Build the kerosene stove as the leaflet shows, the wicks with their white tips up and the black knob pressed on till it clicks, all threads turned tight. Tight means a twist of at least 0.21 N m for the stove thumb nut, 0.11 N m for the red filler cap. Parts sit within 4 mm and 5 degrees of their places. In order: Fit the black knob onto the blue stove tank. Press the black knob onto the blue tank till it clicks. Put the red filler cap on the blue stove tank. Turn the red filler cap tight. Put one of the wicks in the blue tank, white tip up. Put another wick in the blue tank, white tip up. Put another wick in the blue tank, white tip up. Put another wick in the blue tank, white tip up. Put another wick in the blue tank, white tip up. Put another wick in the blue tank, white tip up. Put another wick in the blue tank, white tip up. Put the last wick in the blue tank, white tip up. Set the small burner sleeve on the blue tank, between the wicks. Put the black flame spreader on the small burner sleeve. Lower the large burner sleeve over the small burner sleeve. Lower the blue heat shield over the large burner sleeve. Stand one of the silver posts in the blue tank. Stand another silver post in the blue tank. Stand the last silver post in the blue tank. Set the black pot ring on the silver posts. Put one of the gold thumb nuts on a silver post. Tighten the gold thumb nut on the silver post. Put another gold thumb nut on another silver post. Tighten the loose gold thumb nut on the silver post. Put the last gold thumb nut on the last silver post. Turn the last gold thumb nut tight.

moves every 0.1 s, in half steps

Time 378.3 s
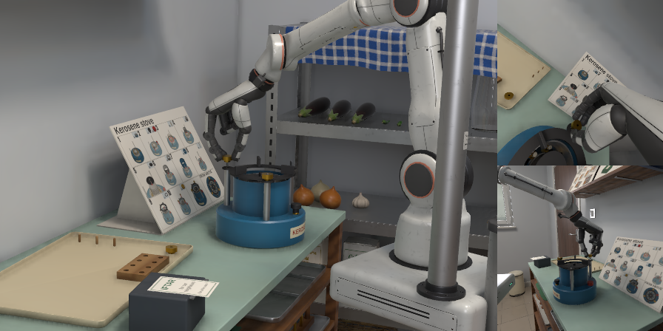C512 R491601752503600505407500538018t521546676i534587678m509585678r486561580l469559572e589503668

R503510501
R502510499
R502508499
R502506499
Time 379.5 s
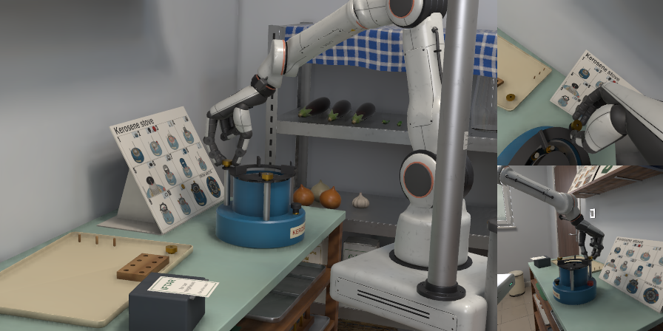C512 R491604752500600500407500538022t521544677i534588678m509586678r486561580l469559572e587504670

R502500499t500498500i500503500m500503500
Rt500496500i500505500m500506500r500499502l500499502
Rt501497500i500503500r500499505l500498505
Rt501499500r500498505l501496506
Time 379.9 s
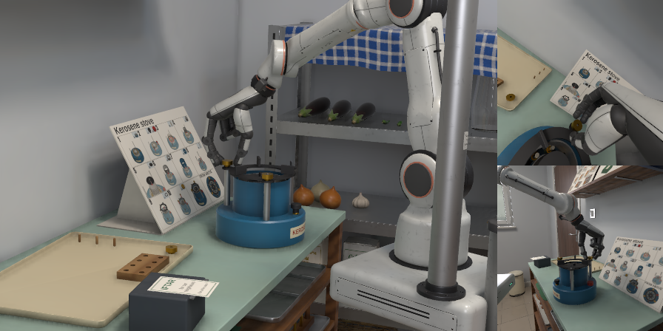C512 R491604752500600500407500538031t521540677i534592678m509592678r486559583l469558576e587504671

R496498500r500498509l501498507
R487498500
R482498495r500499506l500501504
R484498490l501500502
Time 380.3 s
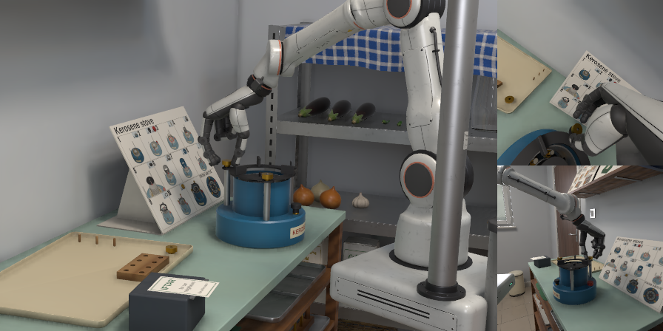C512 R488604752500600500407500538035t520536677i534592678m509592678r486557592l469556582e586504671

R484498486r500500503l501500502
R485498487t502507499
R485498492t502508499l500499502
R485498496t501509498
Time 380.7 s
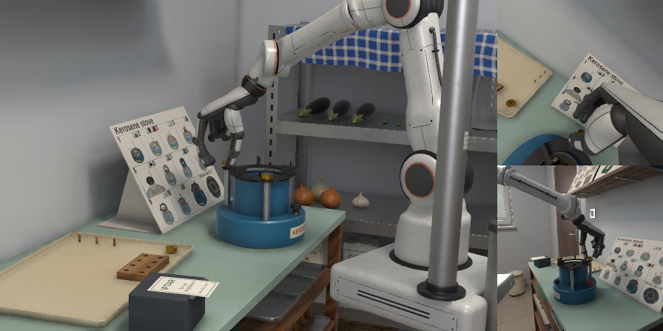C512 R485604749500600500408500538034t522537678i534592678m509592678r486557594l470555584e585504671

R483498502t501509498
R482498509t500508498
R485498514
R488496517t497504499
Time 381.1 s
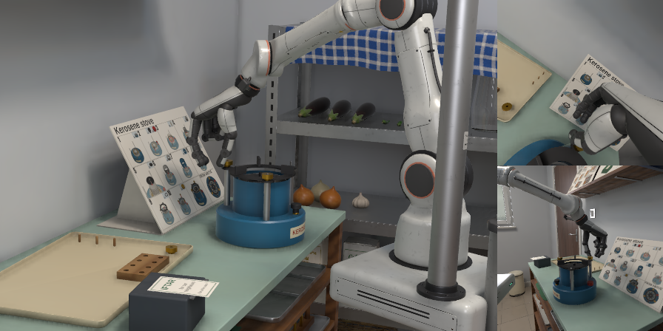C512 R481604751500600500408500538027t525544676i534592678m509592678r486557594l470555585e582505673

R492496520
R496498520t495501500
R501498520t495498500
R505500520t496496501
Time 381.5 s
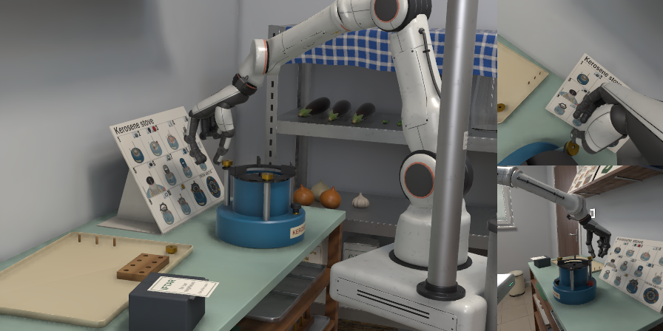C512 R480604755500600500408500538024t521547675i534592678m509592678r486557594l470555585e580506676

R509498518t498495501
R515498517t498494501
R520498513t498494501
R522500509t498493501
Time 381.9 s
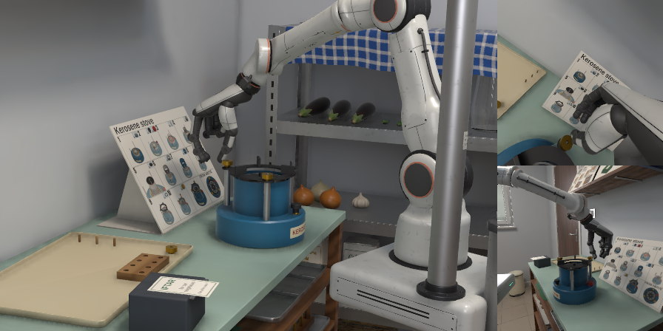C512 R482604759500600500408500538026t520545676i534592678m509592678r486557594l470555585e580506678

R522500505t499492502
R524500499t500492502
R524500495t501492502
R522500491
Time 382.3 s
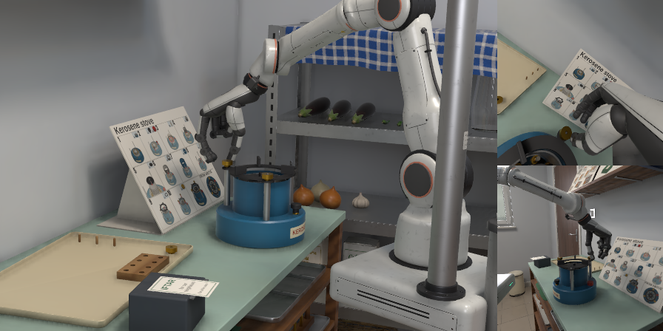C512 R487604759500600500407500538033t518538677i534592678m509592678r486557594l470555585e582506676

R517500489t503496501
R512498488t503499500
R510498484t502500499
R506498481t502502499
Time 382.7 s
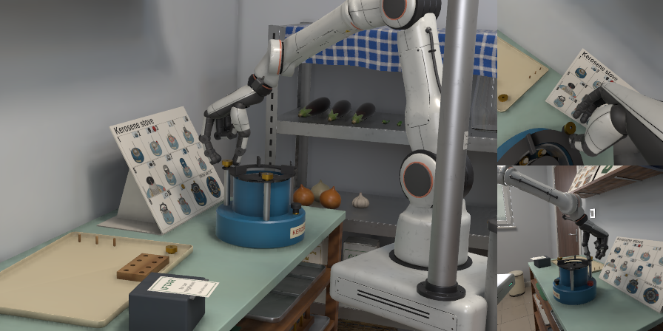C512 R489604756500600500407500538035t520536677i534592678m509592678r486557594l470555585e584505674

R501498479
R498498479t502504500
R495498480t503505499
R491498482t503506499
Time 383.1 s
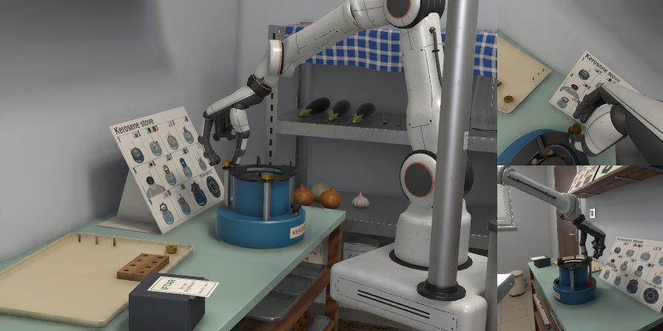C512 R488604752500600500407500538036t520536677i534592678m509592678r486557594l470555585e586504672

R489498483t503507499
R487498487t503508499
R485498492t502509499
R485498496t501509499
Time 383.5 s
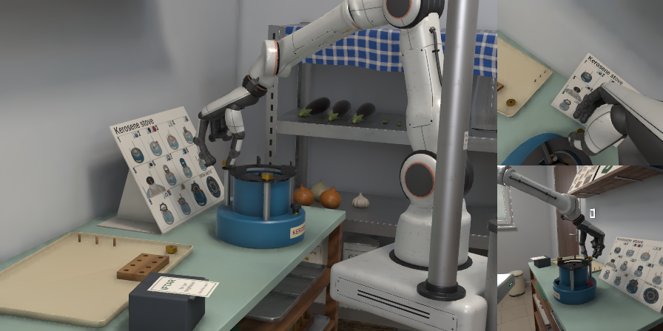C512 R485604749500600500408500538032t524539677i534592678m509592678r486557594l470555585e585504671

R484498499
R483498506t499506498
R483498511
R487498515t497502499
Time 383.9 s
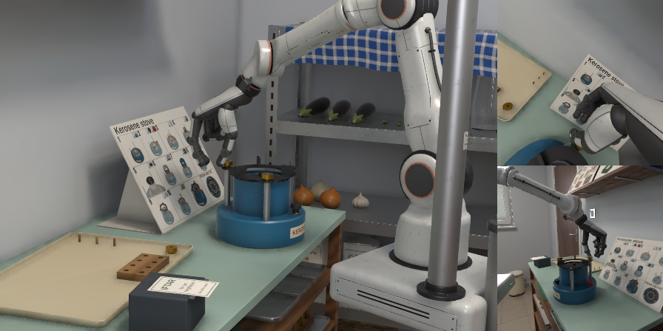C512 R481604751500600500407500538025t524546675i534592678m509592678r486557594l470555585e583505673

R490498516t497499500
R494498519t496498501
R499498521t495497501
R503498523t495497501
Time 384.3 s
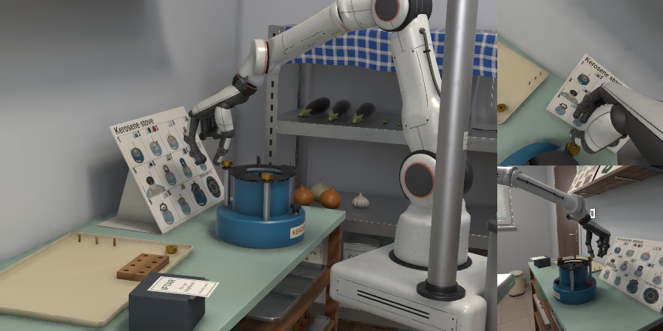C512 R480604755500600500408500538025t523546676i534592678m509592678r486557594l470555585e581506676

R508498521t495496501
R513498518t495494501
R516500514t496493501
R520500513
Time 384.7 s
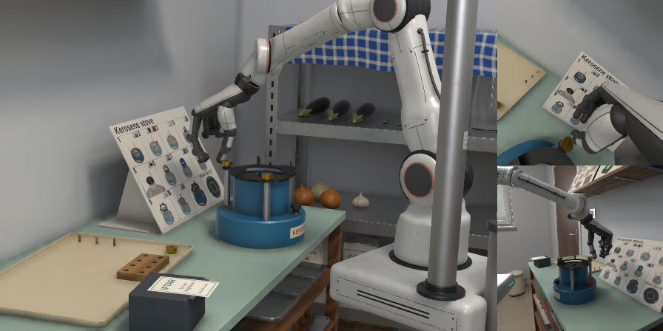C512 R481604759500600500408500538027t520545676i534592678m509593678r486557594l470555585e580506678

R524500508t498492501
R525500501t499492501
R523500497t501493501
R522498496
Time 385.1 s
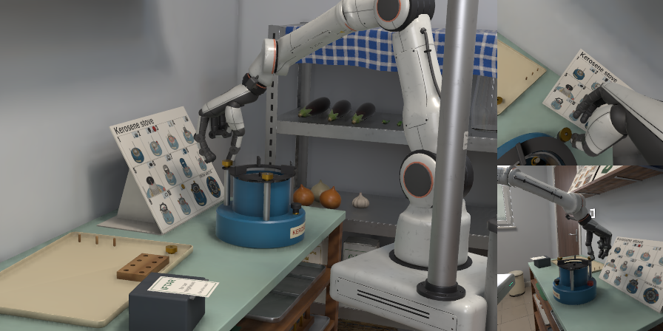C512 R486604759500600500407500538033t518538677i534592678m509593678r486557594l470555585e582506677

R520500490t503498500
R514500488t503499500
R509496487t503501500
R507498483t503502500
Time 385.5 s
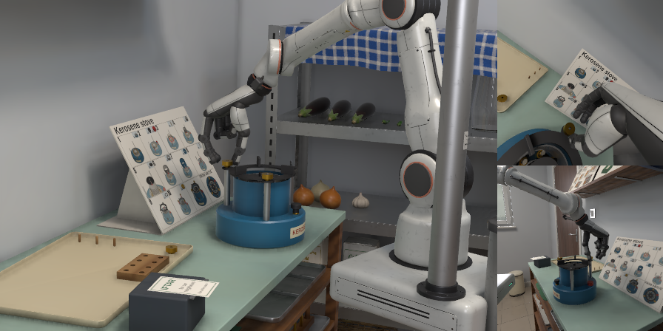C512 R489604757500600500408500538035t520537677i534592678m509593678r486557594l470555585e584505674

R505498482t502503500
R501498479t503503500
R499498480t503504500
Rt504505500
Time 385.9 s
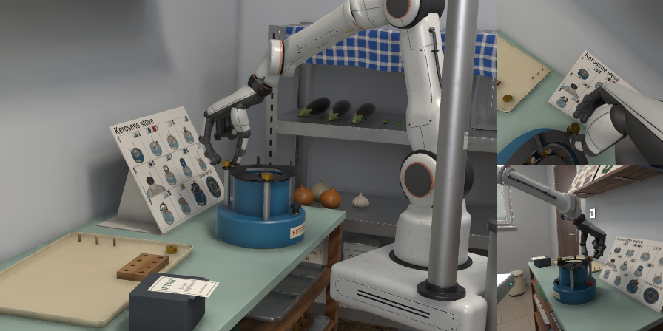C512 R489604753500600500407500538034t519537677i534592678m509593678r486557594l470555585e586504672

Rt504506500
Rt505507499
hold
R496500496t504508498
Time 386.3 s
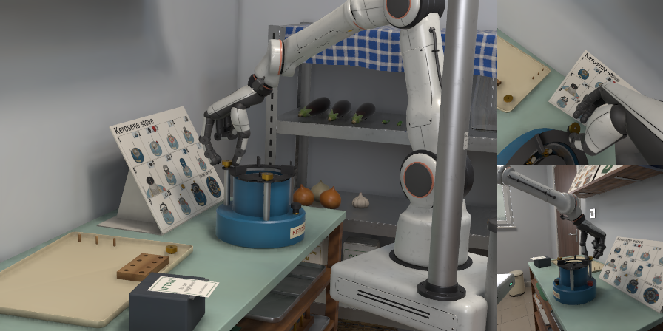C512 R489604753500600500407500538034t521537677i534592678m509593678r486557594l470555585e586504672

R492500488t504508498
R489498483t504509498
R486498485t504510498
R483498488t502510498
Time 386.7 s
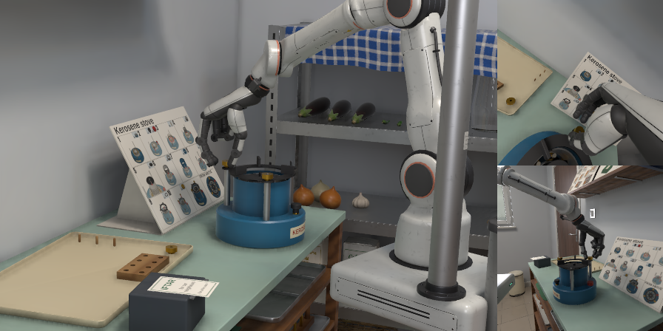C512 R487604750500600500407500538031t525540677i534592678m509593678r486557594l470555585e586504671

R483498493t500509498
R484496499
R484496504t498505499
R486498507t497503500
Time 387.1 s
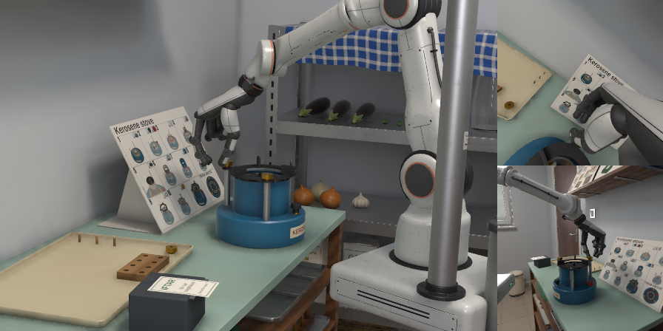C512 R483604750500600500408500538024t525547675i534592678m509593678r486557594l470555585e584504672

R487500509t496500500
R487498513t496498501
R491498518t496497501
R496498520t496496501
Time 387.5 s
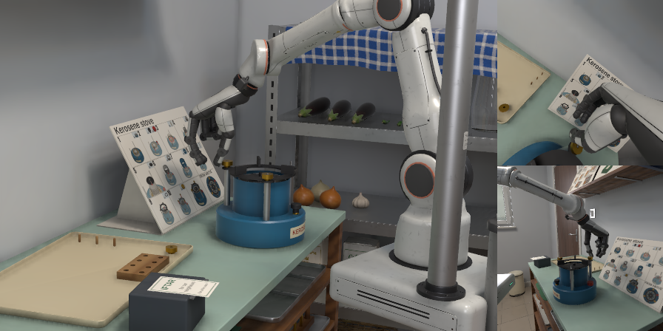C512 R480604753500600500408500538025t524546676i534592678m509593678r486557594l470555585e581505675

R500498522t495495500
R506498521t495494500
R510498520t495494500
R513498518t495493501
